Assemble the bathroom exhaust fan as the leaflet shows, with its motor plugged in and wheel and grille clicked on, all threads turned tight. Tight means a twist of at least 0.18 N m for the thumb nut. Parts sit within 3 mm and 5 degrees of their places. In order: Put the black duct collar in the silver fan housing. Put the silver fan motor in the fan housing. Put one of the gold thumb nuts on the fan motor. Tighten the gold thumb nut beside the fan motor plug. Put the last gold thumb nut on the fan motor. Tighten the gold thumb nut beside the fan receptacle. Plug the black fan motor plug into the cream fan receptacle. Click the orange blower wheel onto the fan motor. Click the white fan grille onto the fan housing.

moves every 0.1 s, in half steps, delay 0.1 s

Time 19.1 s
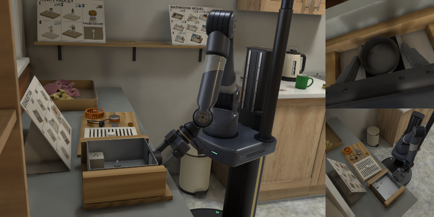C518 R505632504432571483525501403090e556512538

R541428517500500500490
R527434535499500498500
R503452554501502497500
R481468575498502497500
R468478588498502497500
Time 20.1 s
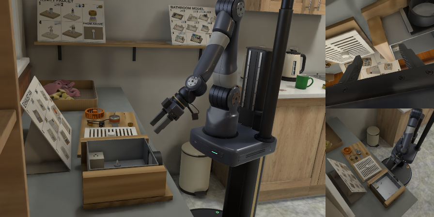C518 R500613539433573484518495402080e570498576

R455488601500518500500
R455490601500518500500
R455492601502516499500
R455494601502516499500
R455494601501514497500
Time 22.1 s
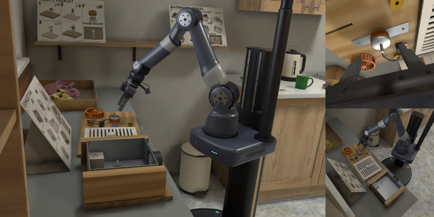C518 R456626630457590493516500401080e534512605

hold
R502500499
hold
R500502500
R497510499
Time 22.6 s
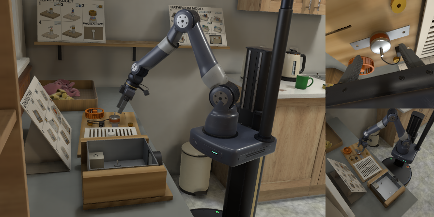C518 R456628629458590492518500402080e531514607

R492524498501500497500
R486536497
R482544494
R483540496
R486534497
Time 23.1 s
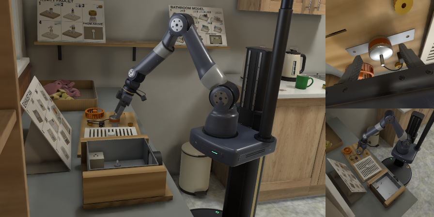C518 R452637629459591492518500402080e524519609

R491526496
R492520498
R496510498
hold
hold
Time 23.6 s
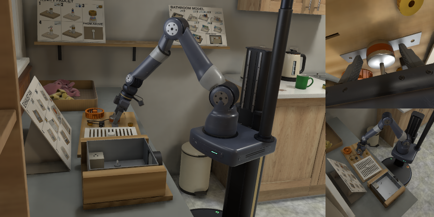C518 R450642628459591492518500402080e520522610

R500498500500500500460
R500498500500500500460
R500500500500498500460
R502500499500500500460
R502498499500500500460
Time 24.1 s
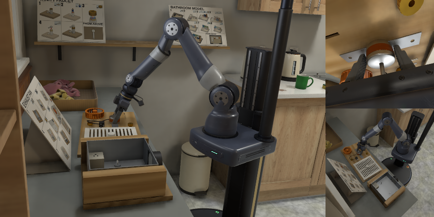C518 R450642628459591492519500402055e520522610

R502498499500500500490
R502498499500500500490
R502498499500500500490
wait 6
R503498498
hold
hold
hold
R502486499
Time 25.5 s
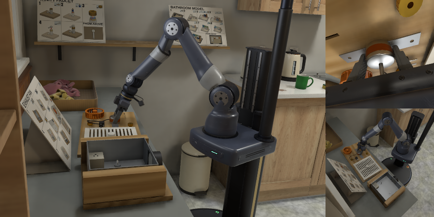C518 R450642628459591492518500402054e521522610

R502474499
R501460494501498502500
R501446490501494502500
R503432486501492502500
R504422483501492502500
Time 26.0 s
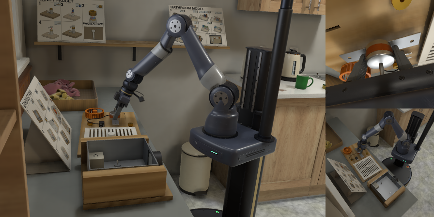C518 R450633626459591492521500402054e526517606

R504408476504488502500
R504400472504486502500
R503394467504484502500
R504394465504482502500
R505394459504480502500
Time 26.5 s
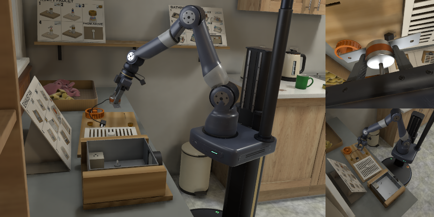C518 R451608619459590489533504406054e541507597

R506396454502480503500
R507398451502480503500
R508398448504480502500
R508404441504480502500
R509412431504480502500
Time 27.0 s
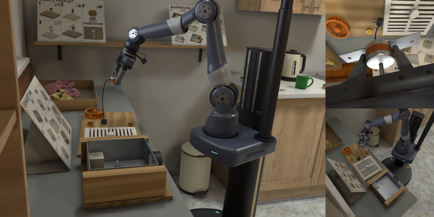C518 R453584608459590485548508413054e552502591

R511424423504480502500
R512436417504480502500
R512448410502480503500
R515458403502480503500
R516472398504480502500
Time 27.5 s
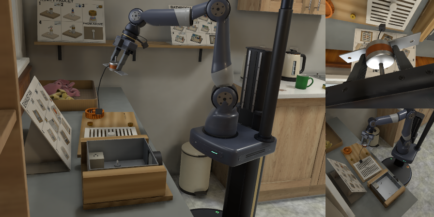C518 R456564584461590481565512425054e562499584

R516482393504480502500
R515490389504480502500
R516494391502482503500
R518498390501482502500
R518498390501480502500
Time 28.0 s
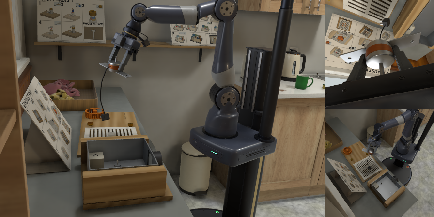C518 R460561558462590479576516437054e565499581

R517498388504480502500
R516496391504480502500
R516498391502480503500
R518498392501482502500
R519502394503482501500
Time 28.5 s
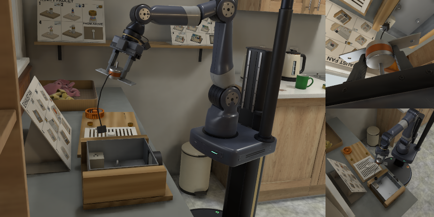C518 R465561528465590475585520452054e561499576

R516510398504480502500
R513526412502484503500
R510538430501488502500
R509540443500490500500
R507538451500490500500
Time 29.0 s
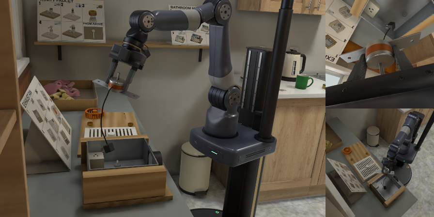C518 R469568501468591473592522467054e554503565

R504538469
R502540485
R501532497
R501520502
R502508503
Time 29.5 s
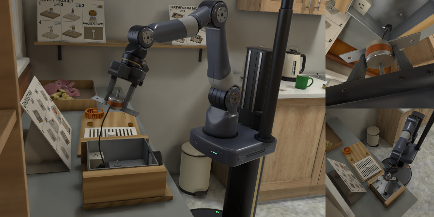C518 R469578495469591472593522470054e551504562

hold
hold
hold
hold
hold
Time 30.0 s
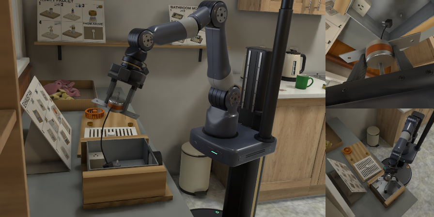C518 R469580495469591472593522470054e551504562

R500496504
hold
R500496504
hold
hold
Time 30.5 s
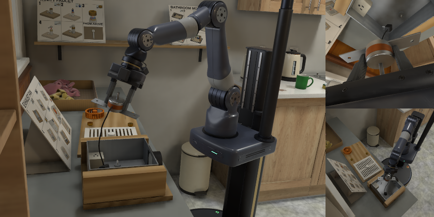C518 R469580495469591472593522470054e551504562

hold
hold
hold
hold
hold
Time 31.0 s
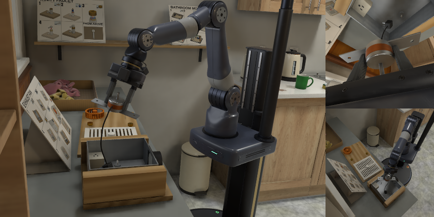C518 R469580495469591472593522470054e551504562

hold
hold
hold
hold
hold
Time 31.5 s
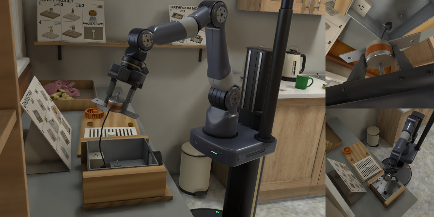C518 R469580495469591472593522470054e551504562

hold
hold
hold
hold
hold
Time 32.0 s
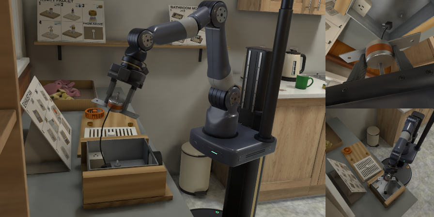C518 R469580495469591472593522470054e551504562

hold
hold
hold
hold
hold
hold
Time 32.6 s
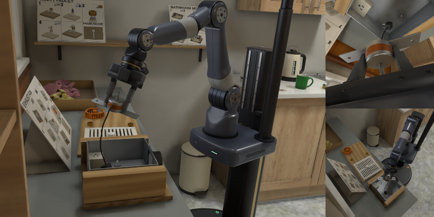C518 R469580495469591472593522470054e551504562

hold
hold
hold
hold
R489508502501474502500
